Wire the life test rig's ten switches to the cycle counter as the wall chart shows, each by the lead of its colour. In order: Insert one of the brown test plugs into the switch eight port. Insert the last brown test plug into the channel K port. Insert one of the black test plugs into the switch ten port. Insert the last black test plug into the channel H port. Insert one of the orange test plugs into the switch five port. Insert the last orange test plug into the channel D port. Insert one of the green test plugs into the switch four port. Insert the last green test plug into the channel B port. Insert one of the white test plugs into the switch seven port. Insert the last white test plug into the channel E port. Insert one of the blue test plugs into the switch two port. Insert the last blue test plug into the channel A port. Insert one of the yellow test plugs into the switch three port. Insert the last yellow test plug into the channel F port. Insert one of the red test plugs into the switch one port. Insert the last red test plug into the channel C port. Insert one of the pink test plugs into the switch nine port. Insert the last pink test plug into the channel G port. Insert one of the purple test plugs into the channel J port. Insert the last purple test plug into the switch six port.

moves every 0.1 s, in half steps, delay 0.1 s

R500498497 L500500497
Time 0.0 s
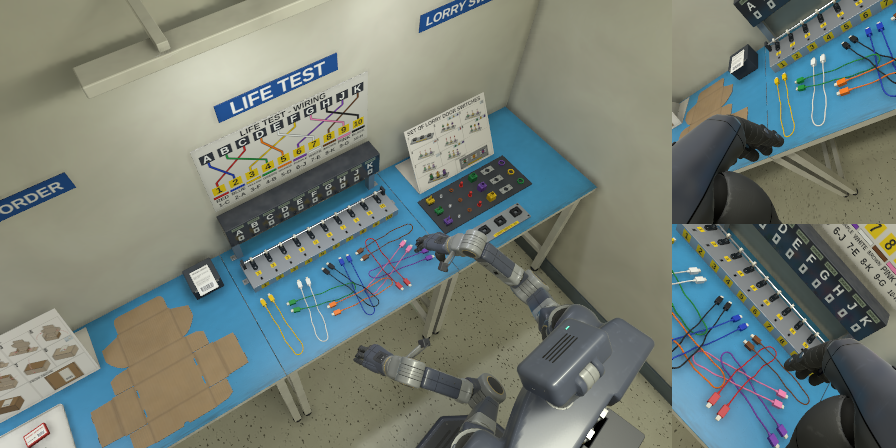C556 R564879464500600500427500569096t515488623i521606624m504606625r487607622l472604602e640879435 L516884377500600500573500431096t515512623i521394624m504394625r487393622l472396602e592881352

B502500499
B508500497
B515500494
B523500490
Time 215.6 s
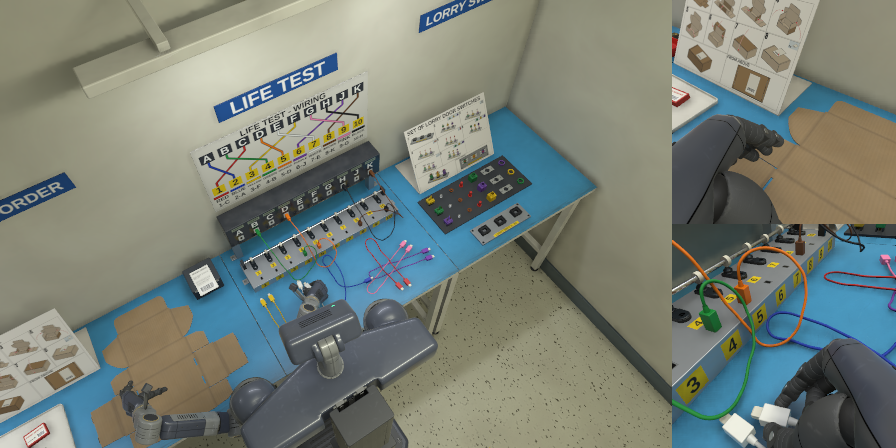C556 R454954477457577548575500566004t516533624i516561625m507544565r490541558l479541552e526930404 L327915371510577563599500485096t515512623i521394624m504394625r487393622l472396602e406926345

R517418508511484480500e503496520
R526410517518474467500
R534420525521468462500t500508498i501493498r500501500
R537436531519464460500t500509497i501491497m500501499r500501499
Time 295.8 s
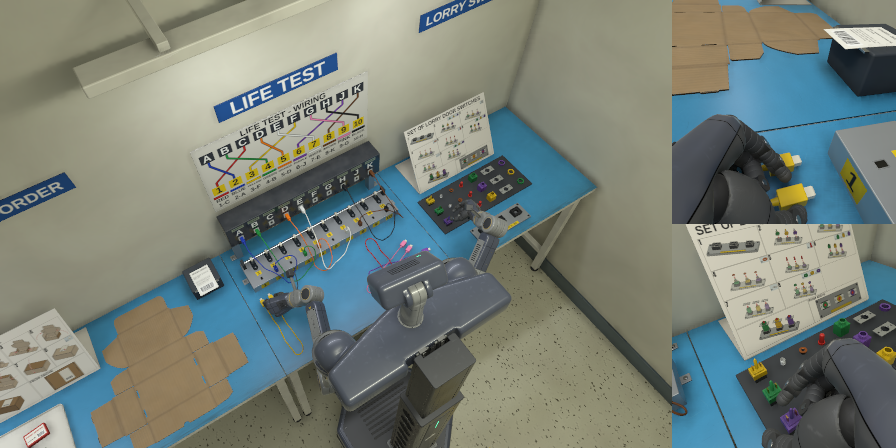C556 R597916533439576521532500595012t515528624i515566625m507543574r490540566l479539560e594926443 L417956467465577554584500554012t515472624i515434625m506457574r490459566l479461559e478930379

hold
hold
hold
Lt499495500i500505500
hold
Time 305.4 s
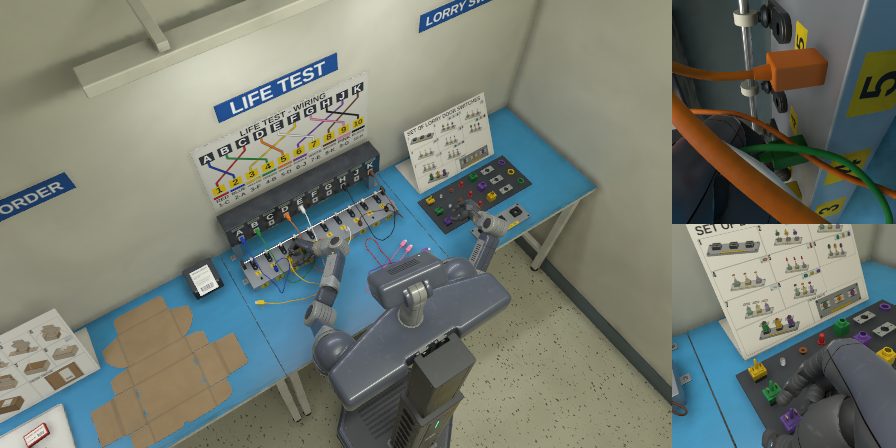C556 R597916533439576521532500595012t515528624i515566625m507543574r490540566l479539560e594926443 L438947504431561461550501414013t516473624i515433625m506457574r490459564l479461560e469906425

L513494504i500501500
L521486507i500501500r500500501
L531468505e507484515
L537448497e502490510
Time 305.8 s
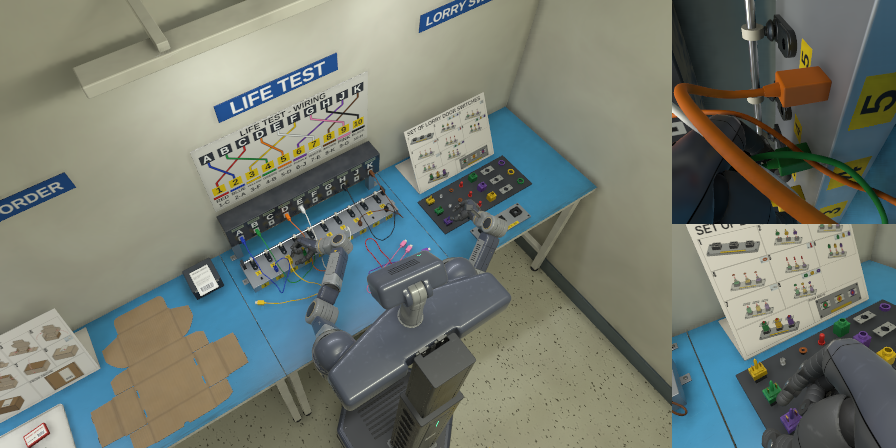C556 R597916533439576521532500595012t515528624i515566625m507543574r490540566l479539560e594926443 L441945505431561461551501414013t515473624i515434625m506457574r490460566l479461560e471905426

L536432471504496499500e493506493
L535424447508490497500e487518482
L521438433520476494500
L505460426531462488500
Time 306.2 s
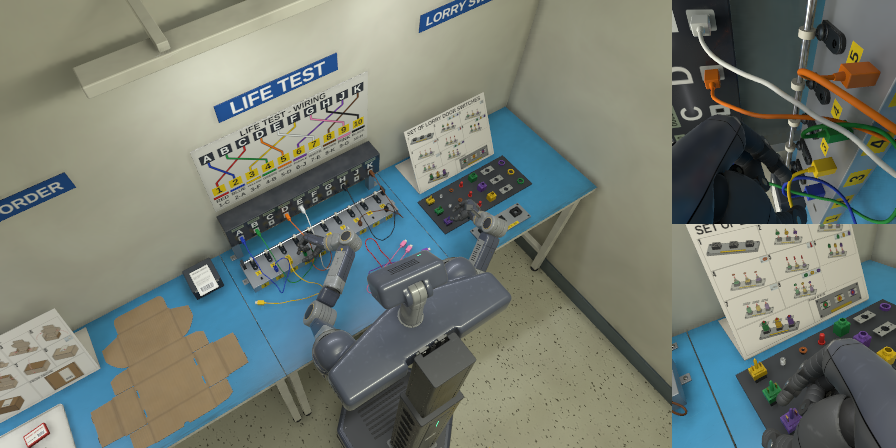C556 R597916533439576521532500595012t515528624i515566625m507543574r490540566l479539560e594926443 L450930498434565461555506417012t515473624i515434625m506457574r490460566l479461560e469906424

L485474429538458487500
L472484437539460488500
L465488441541460490500
L464490445544462490500
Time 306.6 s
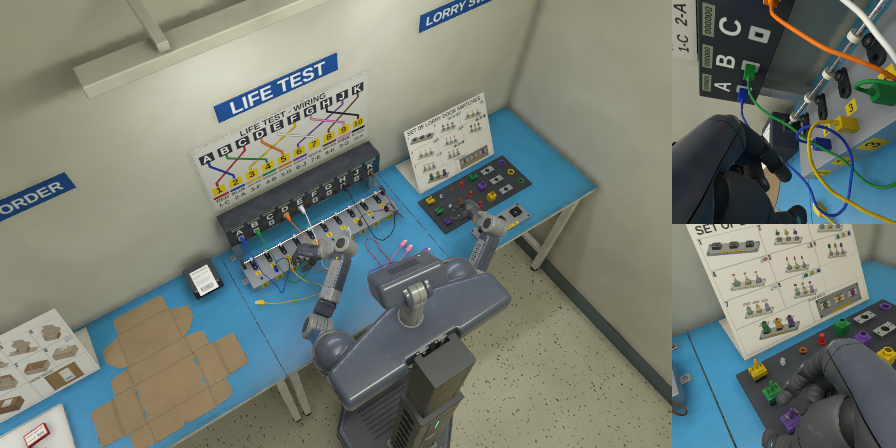C556 R597916533439576521532500595012t515528624i515566625m507543574r490540566l479539560e594926443 L447926484453582466578520441012t515473624i515434625m506457574r490460566l479461560e467913417

L464492448545464494500
L466494449545464497500
L467496451545464500500
L466496452544464501500
